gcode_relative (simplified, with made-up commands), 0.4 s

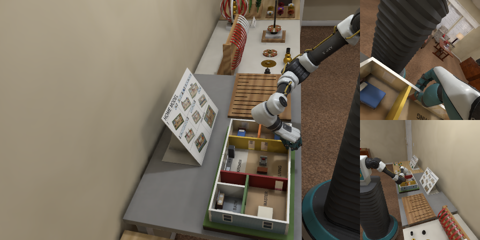R 318 -338 98, -4 7 -100, -27 96 8, 2, tips 15 38 124, 23 55 125, 7 55 124, -10 40 60, -21 39 54. Base. Camera 1334 -143 1078, -63 -46 -62, -51 85 -12

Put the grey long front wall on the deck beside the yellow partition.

G91 G1 X0.3 Y0.0 Z1.4 A0.0 B0.0 C0.0 S7.7
M100 (thumb) -2.7 -24.6 8.9
M100 (index) 1.6 14.8 4.8
M100 (middle) 1.2 13.1 5.2
